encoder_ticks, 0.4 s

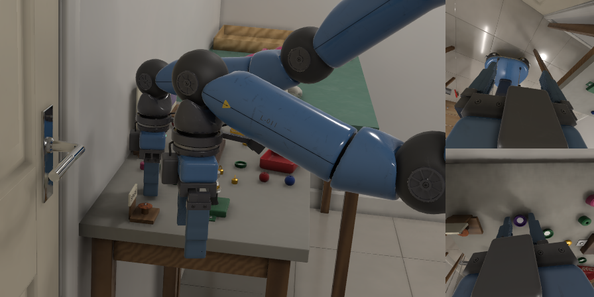R joints 35 42 38 0 -80 -30, 549 -548 16, 0 0 -100, -9 -100 0, 37. L joints -35 32 75 0 -108 35, 524 -90 130, 0 0 -100, 0 -100 0, 94. Torso joints 735. Base. Camera 655 854 581, -16 -93 -32, -99 15 7
2449,2523,2480,2047,1140,1704,37,1655,2416,2905,2048,822,2441,94,735,0,0,2048

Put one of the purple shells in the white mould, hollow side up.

2449,2527,2471,2047,1144,1704,23,1655,2417,2905,2048,823,2441,94,735,0,0,2048
